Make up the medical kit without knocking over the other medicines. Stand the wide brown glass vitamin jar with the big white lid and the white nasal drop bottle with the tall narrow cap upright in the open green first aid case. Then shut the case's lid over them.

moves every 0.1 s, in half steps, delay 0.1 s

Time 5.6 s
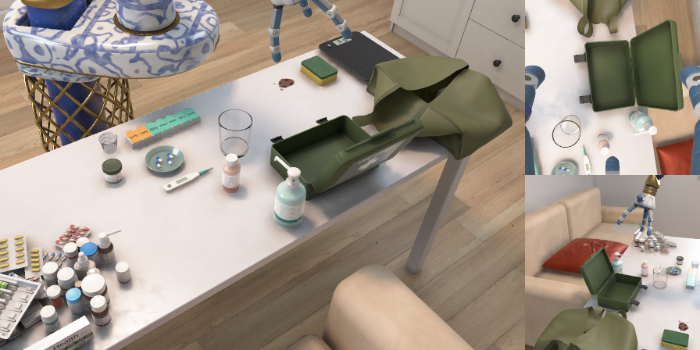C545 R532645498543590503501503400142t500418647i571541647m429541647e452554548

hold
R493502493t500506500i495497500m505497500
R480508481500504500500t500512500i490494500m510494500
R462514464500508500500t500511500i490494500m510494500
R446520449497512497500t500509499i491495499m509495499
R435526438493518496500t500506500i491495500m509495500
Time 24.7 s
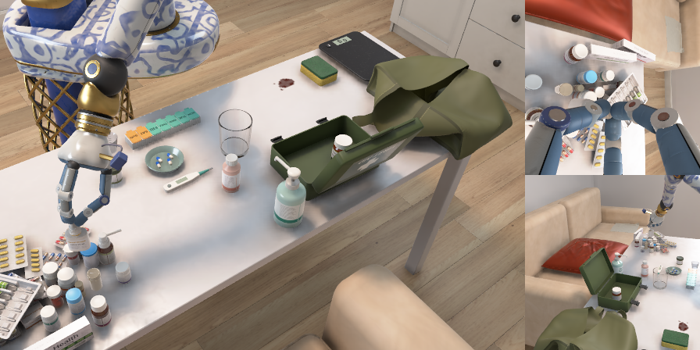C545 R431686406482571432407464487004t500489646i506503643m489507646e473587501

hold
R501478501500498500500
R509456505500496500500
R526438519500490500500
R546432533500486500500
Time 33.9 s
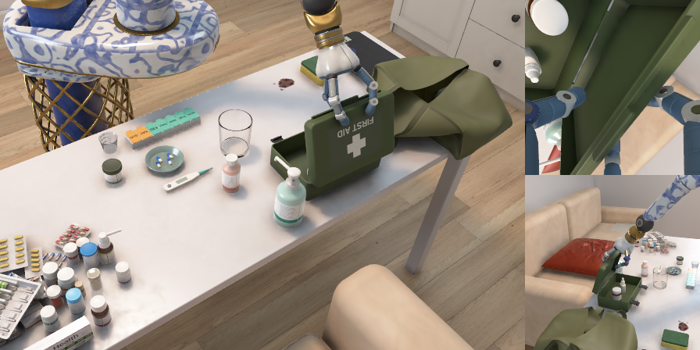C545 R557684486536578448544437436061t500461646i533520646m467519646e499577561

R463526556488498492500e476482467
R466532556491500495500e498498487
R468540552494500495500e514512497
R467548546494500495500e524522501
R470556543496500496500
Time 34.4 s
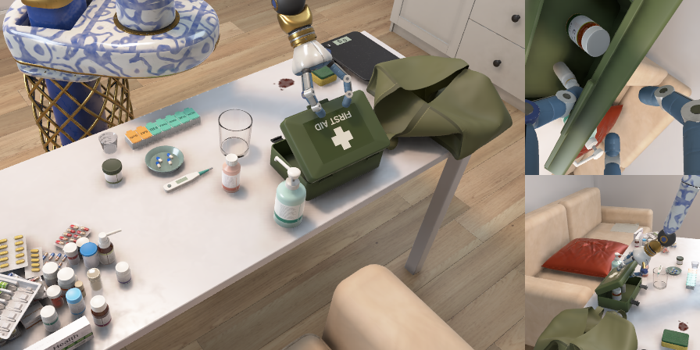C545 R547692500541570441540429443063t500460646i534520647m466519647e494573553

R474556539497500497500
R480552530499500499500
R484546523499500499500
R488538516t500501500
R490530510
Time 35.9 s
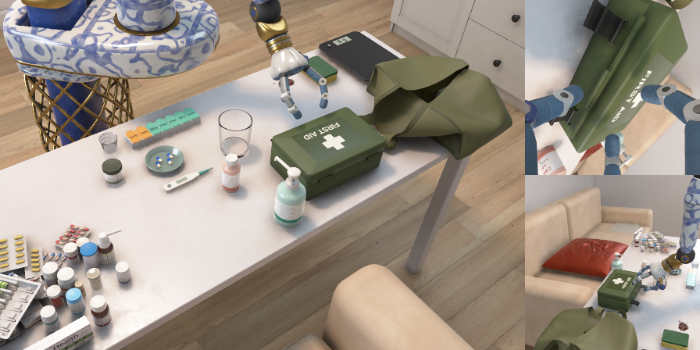C545 R538705514543567439538426445068t500458647i536521647m464521647e504582557

R493408510
R496420507
R496440504
R499468501
R500488500
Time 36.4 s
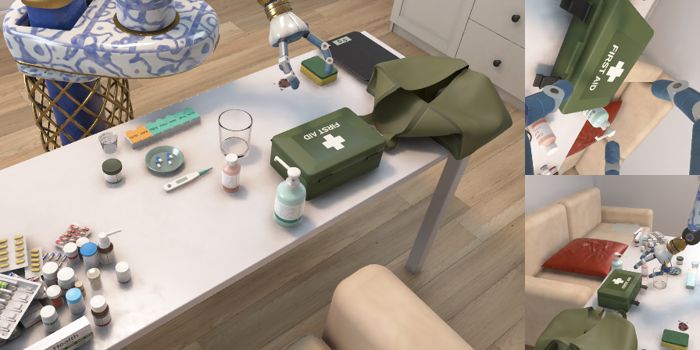C545 R535683516543567440538426445090t500447647i546526647m454526647e484565562

hold
hold
hold
hold
hold
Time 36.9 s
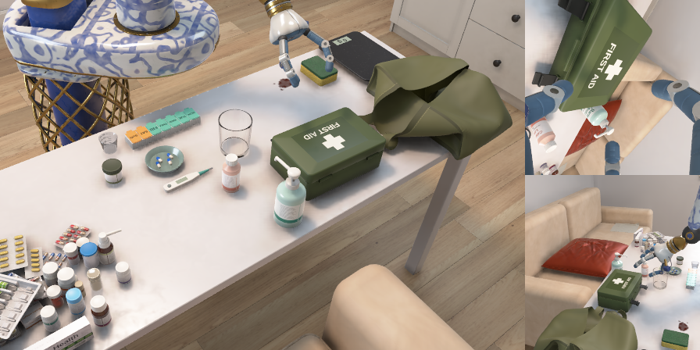C545 R536683516543567439538426445090t500447647i546526647m454526647e482564562

hold
hold
hold
hold
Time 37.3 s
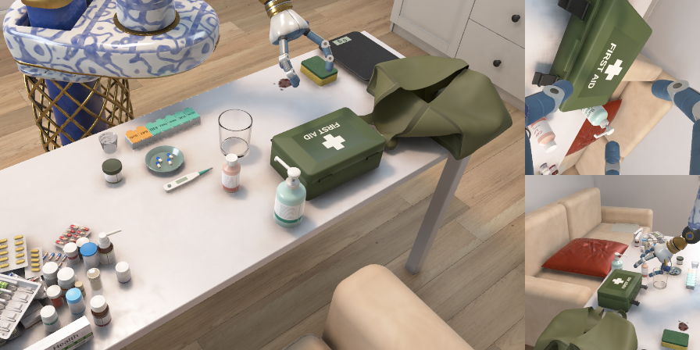C545 R536683516543567439538426445090t500447647i546526647m454526647e482564562

R500500500
done
